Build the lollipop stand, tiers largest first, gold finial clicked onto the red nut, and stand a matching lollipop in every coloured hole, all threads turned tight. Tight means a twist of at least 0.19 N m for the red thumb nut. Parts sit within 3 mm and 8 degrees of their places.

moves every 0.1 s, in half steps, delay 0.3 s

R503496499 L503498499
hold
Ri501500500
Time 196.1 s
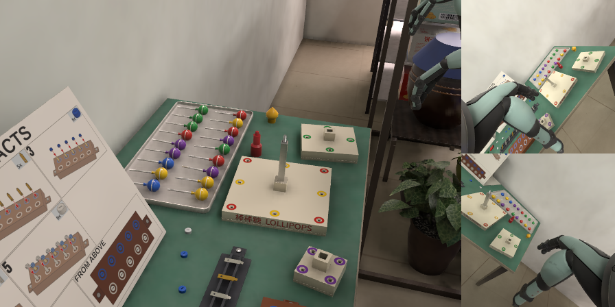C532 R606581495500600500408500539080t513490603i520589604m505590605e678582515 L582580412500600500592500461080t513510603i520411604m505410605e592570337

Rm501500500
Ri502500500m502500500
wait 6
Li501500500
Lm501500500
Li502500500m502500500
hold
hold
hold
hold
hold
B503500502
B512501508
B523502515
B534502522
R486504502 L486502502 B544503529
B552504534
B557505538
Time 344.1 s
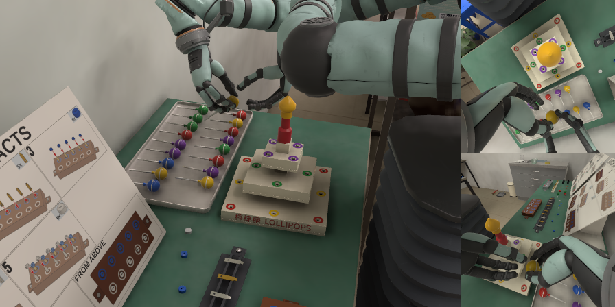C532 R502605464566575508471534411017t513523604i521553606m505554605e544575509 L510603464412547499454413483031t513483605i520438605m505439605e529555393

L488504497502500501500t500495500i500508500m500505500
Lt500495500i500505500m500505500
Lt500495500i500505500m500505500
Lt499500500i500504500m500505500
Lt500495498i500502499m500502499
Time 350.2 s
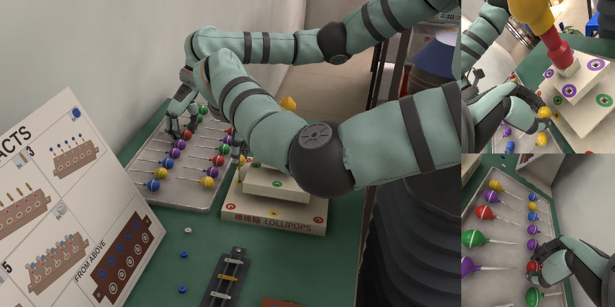C532 R477643497513598511423517439018t512524604i520554606m506555605e560593514 L506629450498598483472483405020t513478605i520445605m505446605e531578372

L506456507498514514500t500504500
L509464504495524522500i500497500
L511470505495528526500
L511470505495528526500
L510470502496526524500
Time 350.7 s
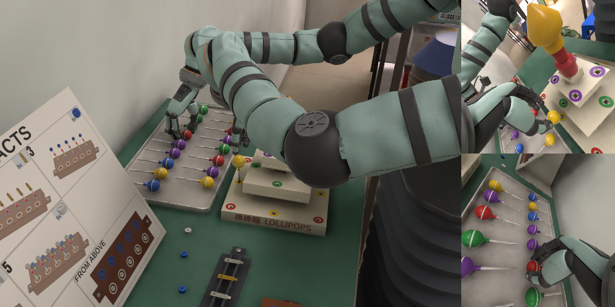C532 R477643497513599511423517439018t512524604i520554606m506555605e560593514 L506622452491598482467480408030t513482605i520439605m505440605e529574372

L510470502496526524500
L509472504493526525500
R503492497 L509472504493528525500
R505470494499498497500 L512470503496528524500
R510446487499498493500 L512470503496526524500
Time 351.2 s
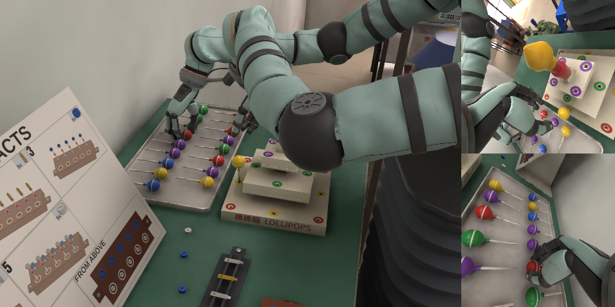C532 R477643497513599511423517439018t512524604i520554606m506555605e560593514 L508614453463591483451466420032t513483605i520438605m505438605e527569373

R523434469497494483500 L510472502495526526500
R533432451494490473500 L510474502495528526500
R538432445493488466500 L510472502496528524500
R542436440492488464500 L509472504496526524500
R543438438492486464500 L511474505495526526500e499494506
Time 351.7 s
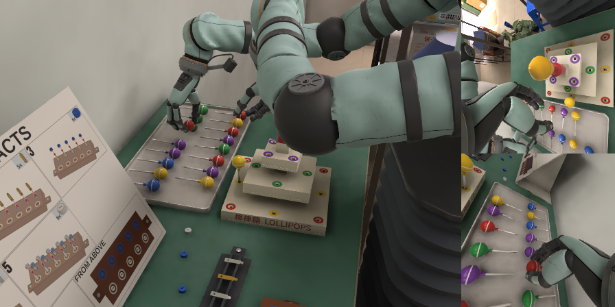C532 R480634494519598510426521436018t512524604i520554606m506555605e559591515 L509606455438578492443448436032t513483605i520438605m505438605e526564374

R544440436491486465500 L513476506495526526500e500496504
R547442435491488465500 L514482508493528525500e500498504
R546444437491488465500t502513497 L516492509494528524500
R541448442492490468500 L512508508496526524500
R536454450495492472500 L504520506496526524500
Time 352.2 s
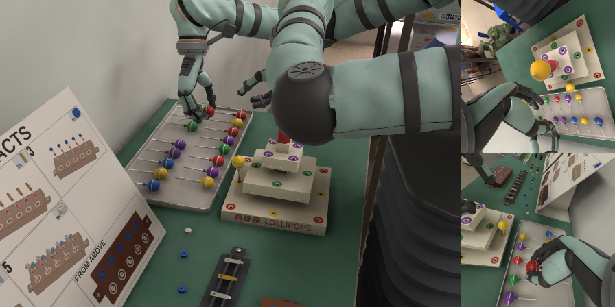C532 R491617477548588507443537426018t512524604i520554606m506555605e551583513 L511599458421560507444431454032t513483605i520438605m505438605e525561375

R523472469497494483500 L495524506496526524500
L486520507496522523500
R503496497499500497500 L489510504499512513500
L500500500498504504500
hold
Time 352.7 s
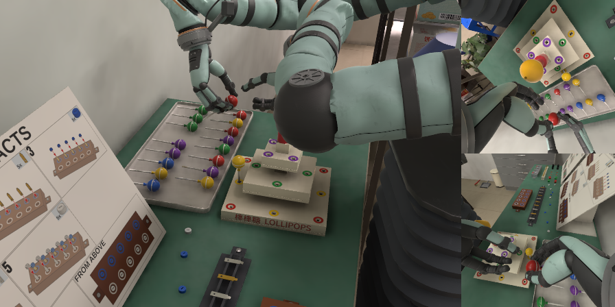C532 R501605464567573508461545420018t513524604i520554606m506555605e545575510 L511602461413540528453416473032t513483605i520438605m505438605e526565374

hold
L487502501504500495500
R502496496 L472508503506500492500
L473508506503500493500
L480506504t500496500i500503500m500503500
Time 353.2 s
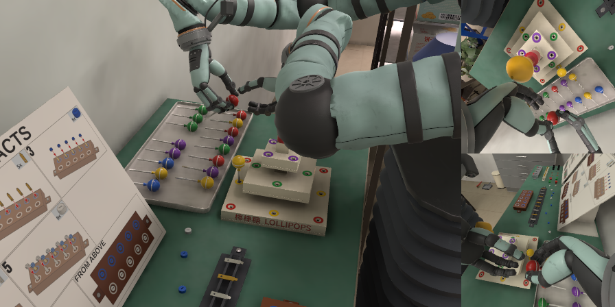C532 R502605464568573508461545420018t513524604i520554606m506555605e545575510 L511603462412537531455414476032t513483605i520438605m505438605e526565374

L490502502t500494500i500505500m500509500
L497500501i500505500m500505500
Lt499500500i500506500m500505500
Lt500501500i500506500m500504500
Lt500496499i500501499m500502499
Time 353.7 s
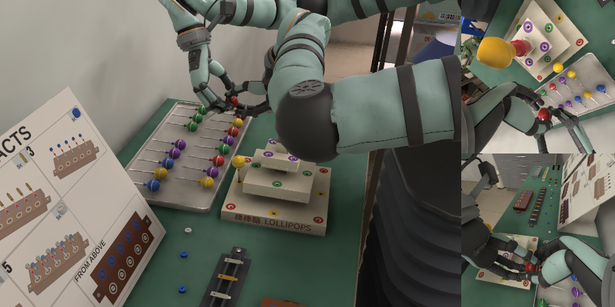C532 R501605464568573508461545420018t513524604i520554606m506555605e545575510 L504606464414540532451417474027t513481605i520441605m505442605e526566374

Rt502510497i499495498m499495498 Lt501490498i499501499m500502499
Rt501503499i500498499m500498499
Rt500499500i500501500m500501500 Lt500491498m500502499
Rt500499500i500501500m500502500 Lt500491498i500503499m500503498
R499494497502502501500t500499500i500502500m500502500 Lt500490498m500504498
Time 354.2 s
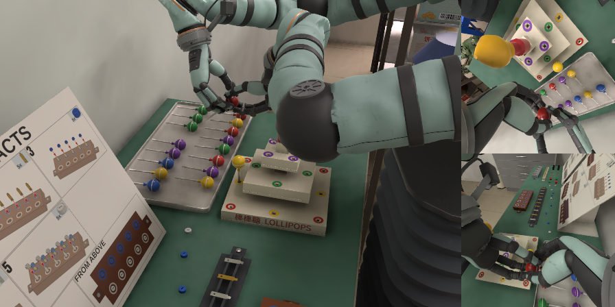C532 R501605464568573508461545420018t513523604i520554605m505555605e545575510 L504606464414540532451417474020t513479604i520446605m505447605e526567374

R488482497t500498500i500503500m500503500 Li500504499
R478470495t500495500i500507500m500505500 Lt501489498i499505499m500505499
R485476495 Lm500506498
Rt500497500 Li499506499m500507498
R501496498i500501500 Lt501489497
